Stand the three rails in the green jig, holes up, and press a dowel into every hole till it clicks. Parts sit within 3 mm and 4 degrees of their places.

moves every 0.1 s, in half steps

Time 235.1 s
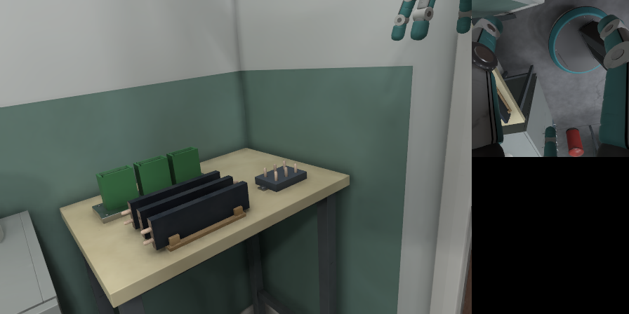C518 R578497368500600500449500414158t500410647i585472647m553573647r447573647l415472647e555358305

hold
Ri502499499l498499499
Ri510497495l490497495
Ri519494489l481494489
Ri518494489l482494489
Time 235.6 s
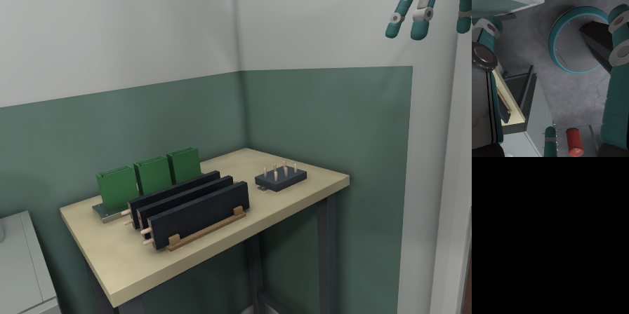C518 R578497368500600500449500414158t500410647i598468640m553573647r447573647l402468640e555358305

Ri516495489l484495489
Ri512496491l488496491
hold
hold
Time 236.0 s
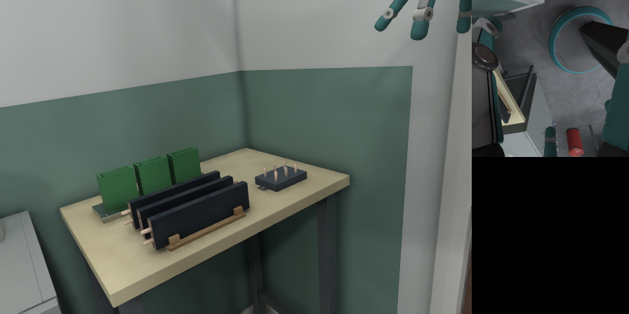C518 R578497368500600500449500414158t500410647i612463630m553573647r447573647l388463630e555358305

R497502501
R483512508500506500500t500504500m498497500r502497500
R469522514500516500500t500507500m496494500r504494500
R458530518500526500500t500510500m494492500r506492500
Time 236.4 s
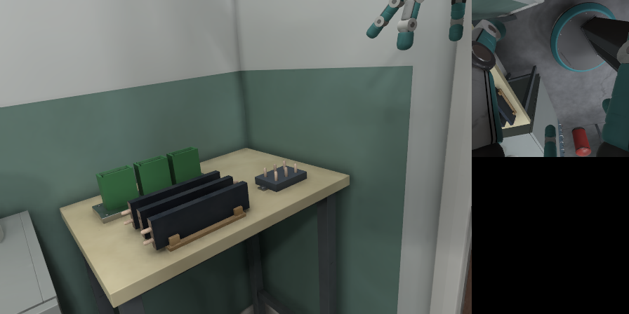C518 R574501370500600500443500418152t500416647i613463629m550568647r451568647l387463629e556358308

R455534521500534500500t500510500m494492500r506492500
R454536523500536500500t500509500m494492500r506492500
R454534523500538500500t500507500m494492500r506492500
R453534520500538500500t500505500m494491500r506491500
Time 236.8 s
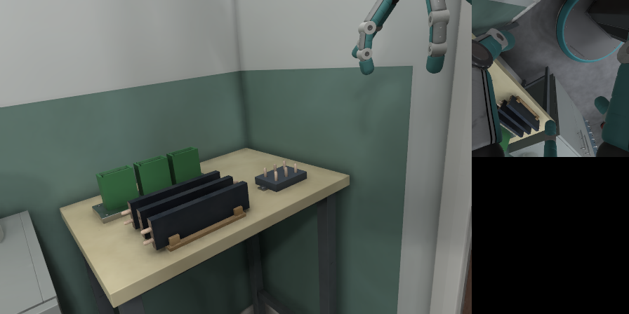C518 R564508374501600500423500437128t500427647i613463629m542558647r458558647l387463629e555361318

R453534520502538501500t500505500m494491500r506491500
R453536520502538501500t500506500m494491500r506491500
R455534521502538501500t500507500m493491500r507491500
R455534521500538500500t500508500m493491500r507491500
